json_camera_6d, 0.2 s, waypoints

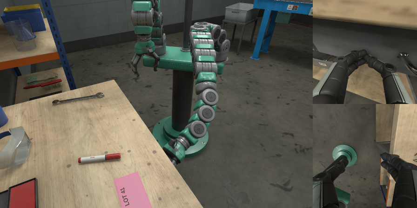R -49 -159 964, 2 81 59, -91 26 -33, 78, tips 0 -48 145, 12 47 146, -12 47 147. L -10 259 761, -71 62 -33, -66 -43 62, 0, tips 0 5 145, 12 -4 146, -12 -5 146. Camera 694, -3 -81 -59
{"right": {"position": [-0.049, -0.159, 0.964], "rotation": [0.421, 0.525, -0.740, -0.907, 0.265, -0.328], "gripper": 0.078, "thumb": [0.000, -0.048, 0.145], "index": [0.012, 0.047, 0.146], "middle": [-0.012, 0.047, 0.147]}, "left": {"position": [-0.010, 0.259, 0.761], "rotation": [-0.243, -0.655, -0.715, -0.661, -0.428, 0.616], "gripper": 0.000, "thumb": [0.000, 0.005, 0.145], "index": [0.012, -0.004, 0.146], "middle": [-0.012, -0.005, 0.146]}}

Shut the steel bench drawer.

{"right": {"position": [-0.048, -0.159, 0.964], "rotation": [0.421, 0.525, -0.740, -0.907, 0.265, -0.328], "gripper": 0.078, "thumb": [0.000, -0.048, 0.145], "index": [0.012, 0.047, 0.146], "middle": [-0.012, 0.048, 0.147]}, "left": {"position": [-0.012, 0.260, 0.759], "rotation": [-0.244, -0.649, -0.721, -0.664, -0.430, 0.612], "gripper": 0.000, "thumb": [0.000, 0.004, 0.145], "index": [0.012, -0.003, 0.146], "middle": [-0.012, -0.003, 0.145]}}
